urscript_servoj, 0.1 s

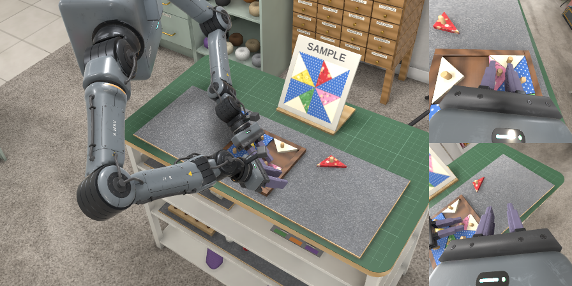R joints 17 77 -66 125 9 -28 -116, 441 -270 154, 74 30 -60, 37 -93 0, 30. L joints 36 24 -98 97 19 -35 -133, 400 -101 48, 57 -60 -56, -72 -69 0, 24. Torso joints 491. Base. Camera 420 -1189 1217, -12 70 -70, 99 7 -9
servoj([0.3031, 1.3506, -1.1437, 2.1865, 0.1537, -0.4930, -2.0164]) # right
rq_move(172) # right
servoj([0.6222, 0.4199, -1.7155, 1.6930, 0.3287, -0.6094, -2.3223]) # left
rq_move(191) # left
set_torso([0.491])
set_base([0.000, 0.000, 0.0000])

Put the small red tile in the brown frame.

servoj([0.6265, 0.4252, -1.7120, 1.7089, 0.3239, -0.6203, -2.3220]) # left
set_base([0.000, 0.000, -0.0001])
